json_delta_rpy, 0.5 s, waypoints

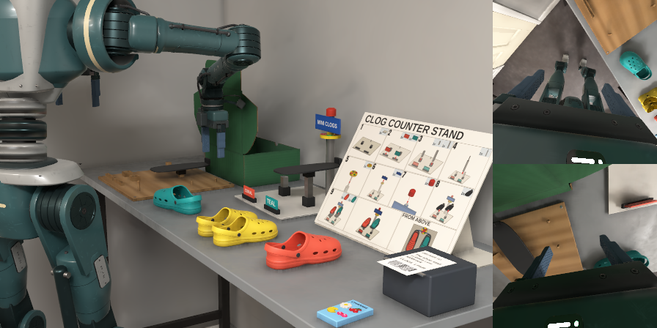R 487 -254 921, 0 1 -100, -63 -77 0, 90. L 271 51 1077, 0 0 -100, 0 -100 0, 110. Base. Camera -1268 -1095 1294, 90 38 -21, 39 -92 -1

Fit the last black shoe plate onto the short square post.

{"right": {"position": {"x": 95.5, "y": 157.3, "z": -42.6}, "rotation": {"roll": 0.2, "pitch": -0.3, "yaw": 1.1}}, "left": {"position": {"x": 0.0, "y": 0.1, "z": 0.0}}}
